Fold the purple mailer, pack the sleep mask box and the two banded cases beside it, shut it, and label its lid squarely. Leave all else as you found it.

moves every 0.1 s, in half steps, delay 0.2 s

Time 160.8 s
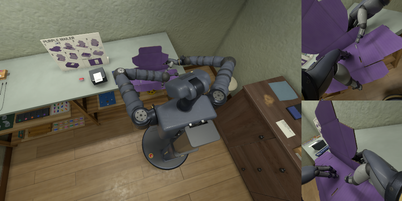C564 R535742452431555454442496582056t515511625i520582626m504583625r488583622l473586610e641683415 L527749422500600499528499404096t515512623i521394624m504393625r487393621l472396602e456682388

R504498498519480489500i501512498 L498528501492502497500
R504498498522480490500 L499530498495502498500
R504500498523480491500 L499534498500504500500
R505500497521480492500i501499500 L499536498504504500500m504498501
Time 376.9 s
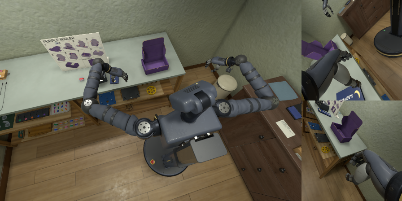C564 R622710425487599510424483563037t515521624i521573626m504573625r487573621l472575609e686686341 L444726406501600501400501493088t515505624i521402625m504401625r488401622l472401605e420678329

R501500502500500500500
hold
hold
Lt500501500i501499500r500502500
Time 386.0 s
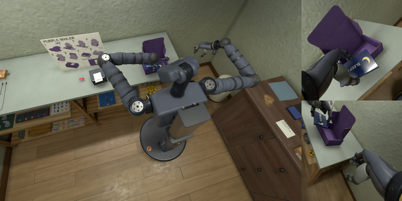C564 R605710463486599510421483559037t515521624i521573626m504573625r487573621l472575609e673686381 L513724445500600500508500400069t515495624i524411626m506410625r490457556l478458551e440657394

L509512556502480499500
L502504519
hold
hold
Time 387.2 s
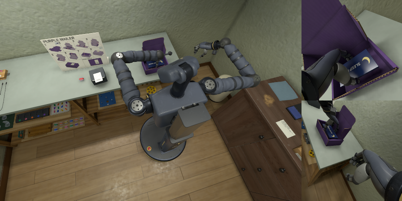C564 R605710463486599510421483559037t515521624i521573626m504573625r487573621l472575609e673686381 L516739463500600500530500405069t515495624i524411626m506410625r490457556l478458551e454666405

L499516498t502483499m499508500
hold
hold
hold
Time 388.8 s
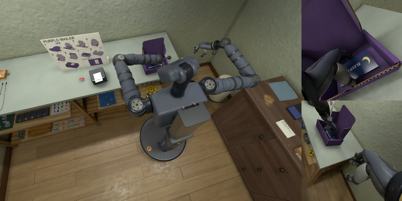C564 R605710463486599510421483559037t515521624i521573626m504573625r487573621l472575609e673686381 L516748463500600500530500405082t515502624i523405625m506405625r490459561l478460556e455672406

L501488493528500509500r500500502
L503488492531500510500e512490503
L504494494523500507500m501500500r500501501e515490504
L503498496511500504500r500501501
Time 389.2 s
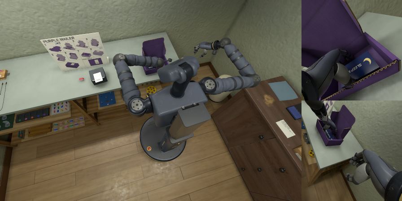C564 R605710463486599510421483559037t515521624i521573626m504573625r487573621l472575609e673686381 L516746463495599516530516406081t515501624i523405625m506405625r490459565l478461559e455671406

hold
hold
L498498501502500499500t500495500i500504500m500504500
L499498503504500500500t499488500i500512500m500512500
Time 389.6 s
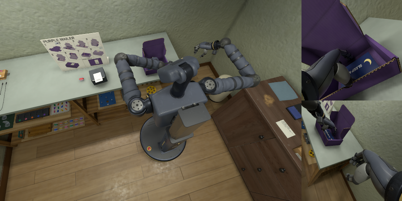C564 R605710463486599510421483559037t515521624i521573626m504573625r487573621l472575609e673686381 L516746463492597523529524408081t515501624i523405625m507405625r490460566l478461559e458670407

L498500505t500488500m500512500
L497502508t500497500i500499500m500502500
L497502508t500494500i500502500m500502500
L496502506t500488499i500506500m500505499r500500497l501500498
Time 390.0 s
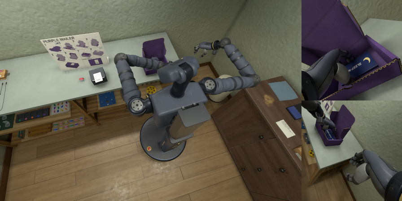C564 R605710463486599510421483559037t515521624i521573626m504573625r487573621l472575609e673686381 L516746464492597525529526408060t515491624i523416626m507416626r490460566l478461559e458670407

L496502506t501482498i500511499m499510498
L497502508t501484498i500510499m499510498r500500497l501500497
Lt500507501i500499500m500499501r500500502l500500502
L499500503t499513501r500500502l500500502
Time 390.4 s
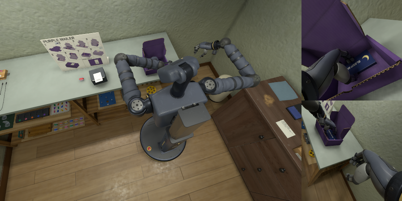C564 R605710463486599510421483559037t515521624i521573626m504573625r487573621l472575609e673686381 L515746465492597525529526408041t516478623i523422625m506422624r490460563l479461557e457670407

Lt499512501
Lt500504500i500499500r500500501l500500501
L502490495497500499500
L503476488495500498500
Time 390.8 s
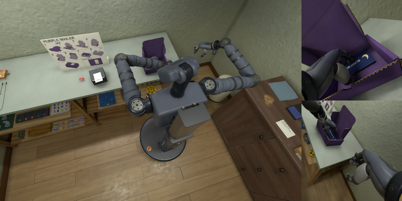C564 R605710463486599510421483559037t515521624i521573626m504573625r487573621l472575609e673686381 L515746466492597525529526408052t515487624i523420625m506420625r490460565l479461559e457671407

L506452484490500498500
L507432481485500496500e489452485
L507424477481500493500e487448482
L506430475481500493500e488460484
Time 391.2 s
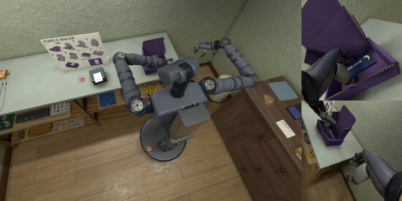C564 R605710463486599510421483559037t515521624i521573626m504573625r487573621l472575609e673686381 L516739463494598519530520407052t515487624i523420625m506420625r490460566l479461560e456667406

L506458484488500497500e493476490
L502486495
hold
hold
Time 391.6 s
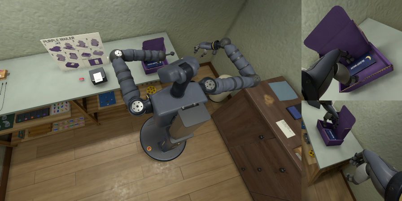C564 R605710463486599510421483559037t515521624i521573626m504573625r487573621l472575609e673686381 L518727459497600509530509405052t515487624i523420625m506420625r490460566l479461560e454659403

L499482461497500499500t500503500i500496500m500496500
L493464421497502499500t500504500
L471452416t500503500e455460462
L446450428497502499500e438462448
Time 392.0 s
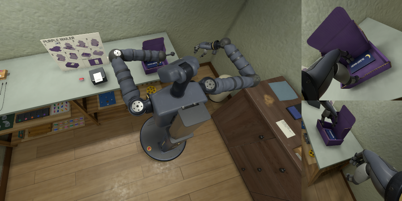C564 R605710463486599510421483559037t515521624i521573626m504573625r487573621l472575609e673686381 L518725453498600508530508405056t515489624i524418625m506418625r490460566l479461560e453657402

L422456448e420474434
L408462464496502500500e413486424
L399466475e412496418
L398468482e417506413
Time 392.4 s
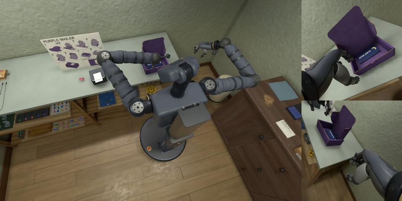C564 R605710463486599510421483559037t515521624i521573626m504573625r487573621l472575609e673686381 L505715439498600507529507404060t515491624i524416625m506416625r490460566l479461560e440650391

L396474487497500499500e424514410
L396480492497502499500e433520410
L394482495
L393486498498500501500
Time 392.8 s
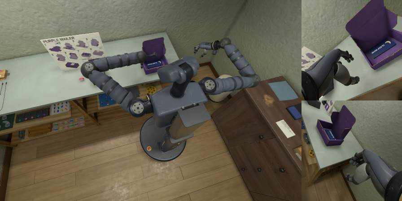C564 R605710463486599510421483559037t515521624i521573626m504573625r487573621l472575609e673686381 L482708436499600505528505404060t515491624i524416625m506416625r490460566l479461560e421651372

L393488498498500501500
L394492500
L394496500498502501500e475526430
L394498500
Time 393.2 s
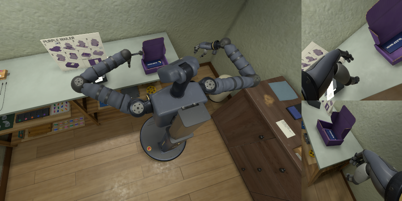C564 R605710463486599510421483559037t515521624i521573626m504573625r487573621l472575609e673686381 L459705435499600504527504404060t515491624i524416625m506416625r490460566l479461560e410658353

L394498500
L394504500500500500500
L394508500
L394512500498500501500
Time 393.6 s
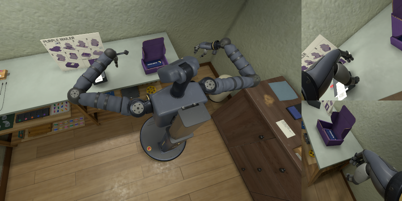C564 R605710463486599510421483559037t515521624i521573626m504573625r487573621l472575609e673686381 L436705435499600503526504404060t515491624i524416625m506416625r490460566l479461560e405665339

L395516499
L397520498500502500500e498512477
L396522496500502500500
L395524494
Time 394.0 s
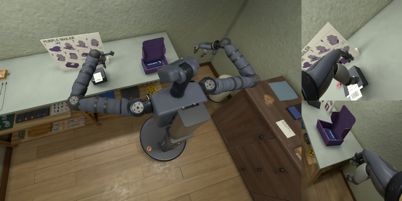C564 R605710463486599510421483559037t515521624i521573626m504573625r487573621l472575609e673686381 L412708434499600502526502403060t515491624i524416625m506416625r490460566l479461560e404670332

L397532494498500501500
L401538492
L404542490500500500500
L407546487500500500500
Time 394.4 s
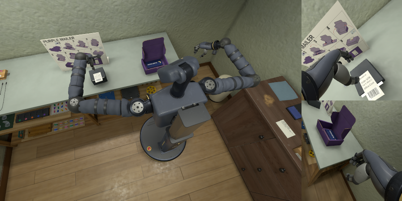C564 R605710463486599510421483559037t515521624i521573626m504573625r487573621l472575609e673686381 L390714433500600501525501403060t515491624i524416625m506416625r490460566l479461560e403673329

L410552483e499510512
L412558482498502501500e501506520
L415562480
L424560481
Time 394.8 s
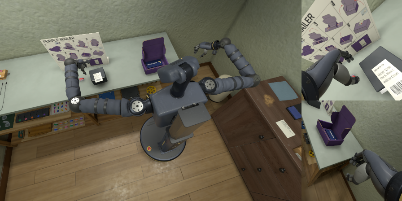C564 R605710463486599510421483559037t515521624i521573626m504573625r487573621l472575609e673686381 L369725429500600501524501403060t515491624i524416625m506416625r490460566l479461560e403676331

L454538487
hold
hold
hold
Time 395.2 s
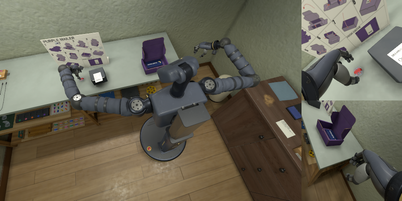C564 R605710463486599510421483559037t515521624i521573626m504573625r487573621l472575609e673686381 L356736426500600500524500403060t515491624i524416625m506416625r490460566l479461560e403679336

L500500500
hold
hold
L500502500
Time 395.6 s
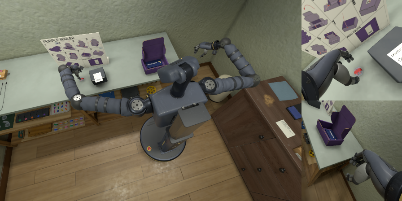C564 R605710463486599510421483559037t515521624i521573626m504573625r487573621l472575609e673686381 L357735426500600500524500403060t515491624i524416625m506416625r490460566l479461560e403679336

hold
hold
hold
L492524497500510500500
L486546493500516500500
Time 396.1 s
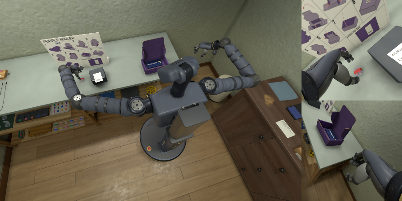C564 R605710463486599510421483559037t515521624i521573626m504573625r487573621l472575609e673686381 L356736426500600500524500403060t515491624i524416625m506416625r490460566l479461560e403679336

L488548494500512500500
L495538498
L500534500
L502530499
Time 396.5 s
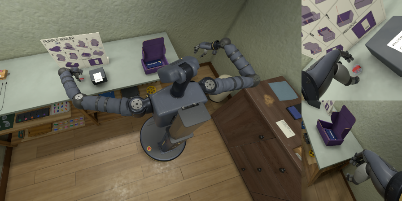C564 R605710463486599510421483559037t515521624i521573626m504573625r487573621l472575609e673686381 L354743425500600500516500401060t515491624i524416625m506416625r490460566l479461560e403682339

L502520499
hold
hold
Lt500495500i500504500m500504500
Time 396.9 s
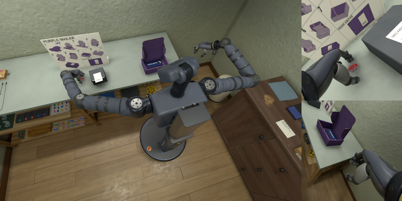C564 R605710463486599510421483559037t515521624i521573626m504573625r487573621l472575609e673686381 L354749425500600500516500401059t515491624i524416625m506416625r490460566l479461560e403685340

Lt500487500i500512500m500512500
Li500512500m500512500
Lt500489500i500512500m500512500
Lt500490500i500512500m500512500
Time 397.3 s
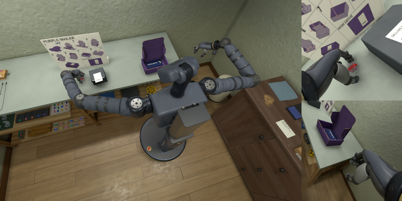C564 R605710463486599510421483559037t515521624i521573626m504573625r487573621l472575609e673686381 L355749425500600500516500401050t515486624i524421625m506420625r490460566l479461560e403685340

Lt500501500i500502500m500502500
Lt500495499m500500499r500500499l500500499
Lt501488497i499502499m500502498r500500497l500500497
Lt501485496i499505498m500504497l501500497
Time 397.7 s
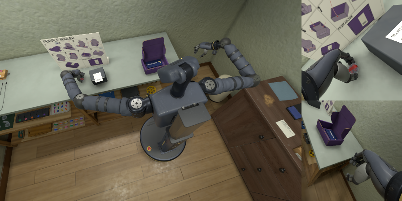C564 R605710463486599510421483559037t515521624i521573626m504573625r487573621l472575609e673686381 L355749425500600500516500401035t515480625i524431626m506430626r490460566l479461560e403685340

Lt501487497m500505498r500500497
Lt501486497i499509498m500509498r500500497l501499498
Ll500500498
Lr500500497l500500498
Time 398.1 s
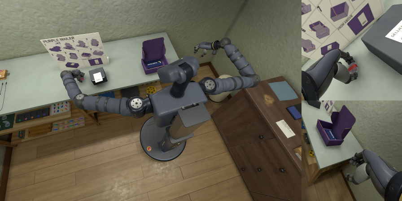C564 R605710463486599510421483559037t515521624i521573626m504573625r487573621l472575609e673686381 L355749425500600500516500401033t515477624i524429625m506429625r491460562l479461556e403685340

Lr500500497l500500498
hold
L500500500r499499498l500499498
hold
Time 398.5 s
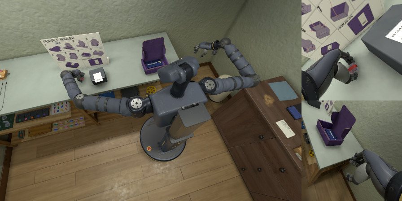C564 R605710463486599510421483559037t515521624i521573626m504573625r487573621l472575609e673686381 L355749425500600500516500401032t515478624i524430625m507430625r490460558l479460553e403685340

hold
L500466500r500499499l500499499
L502434499
L506422499500506500500e500470491
L513428500500512500500t502485497r500498499e500470496
L524444500500522500500e498482496
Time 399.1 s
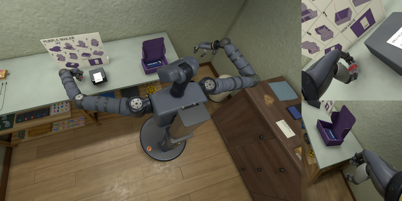C564 R605710463486599510421483559037t515521624i521573626m504573625r487573621l472575609e673686381 L355742425500600500516500401032t515478624i524430625m507430625r490459557l478459552e403683339

L534460497499532498500
L539464499499536498500
L539464499500538500500
L539466499500538500500
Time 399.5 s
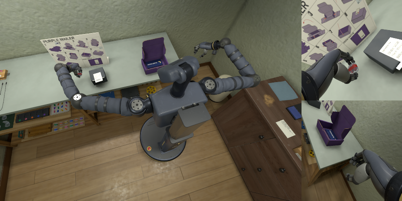C564 R605710463486599510421483559037t515521624i521573626m504573625r487573621l472575609e673686381 L360730425500600500500500400032t516478624i524430625m507430625r490457556l478459551e403678337

L544468499500536500500
L566476504499532498500
L589486506499530498500
L603490506500528500500e499492479
